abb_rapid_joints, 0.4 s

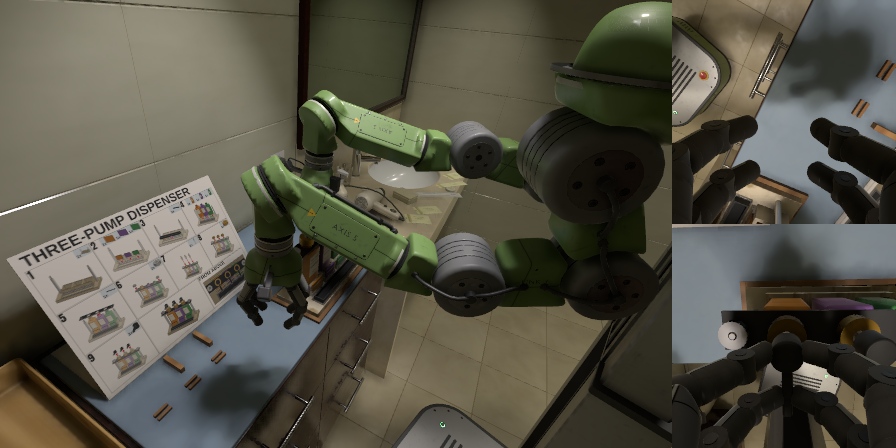R joints -43 43 48 14 134 128 -109, 516 210 229, 3 2 -100, 28 -96 -1, 15, tips 19 -13 145, 18 18 145, -18 11 145, -18 -6 146. L joints 35 -30 94 51 64 -152 -110, 391 416 181, 1 0 -100, 75 66 1, 36, tips 18 26 146, 18 -27 146, -18 -25 146, -18 26 146. Torso joints 759. Base. Camera 32 679 650, 56 -64 -52, -71 -69 8
T_ROB_R: MoveAbsJ [-43.2,42.8,47.6,14.0,133.7,128.3,-108.8], vmax, fine, tool0;
T_ROB_R: g_MoveTo 14.9;
T_ROB_R: Set_thumb [18.5,-12.9,144.7];
T_ROB_R: Set_index [18.4,17.9,144.8];
T_ROB_R: Set_middle [-18.4,10.5,145.3];
T_ROB_R: Set_ring [-18.4,-6.1,145.5];
T_ROB_L: MoveAbsJ [35.4,-29.7,93.6,51.0,64.1,-152.0,-110.4], vmax, fine, tool0;
T_ROB_L: g_MoveTo 36.3;
T_ROB_L: Set_thumb [18.0,25.7,146.1];
T_ROB_L: Set_index [18.4,-26.6,146.2];
T_ROB_L: Set_middle [-18.4,-25.4,146.1];
T_ROB_L: Set_ring [-18.4,26.0,146.1];
Set_torso [759.5];
Set_base [0.0,0.0,0.0];

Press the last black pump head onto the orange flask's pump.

T_ROB_R: MoveAbsJ [-42.9,45.0,42.8,14.0,135.7,126.3,-107.7], vmax, fine, tool0;
T_ROB_R: g_MoveTo 0.3;
T_ROB_R: Set_thumb [18.3,24.1,118.4];
T_ROB_R: Set_index [18.4,-33.9,103.7];
T_ROB_R: Set_middle [-18.4,-39.3,101.2];
T_ROB_R: Set_ring [-18.4,42.2,99.4];
T_ROB_L: MoveAbsJ [35.4,-29.0,93.3,50.5,64.1,-152.0,-110.4], vmax, fine, tool0;
T_ROB_L: g_MoveTo 35.9;
T_ROB_L: Set_index [18.4,-26.9,146.2];
T_ROB_L: Set_middle [-18.4,-25.7,146.2];
T_ROB_L: Set_ring [-18.4,26.1,146.1];
Set_base [0.0,-0.1,0.0];
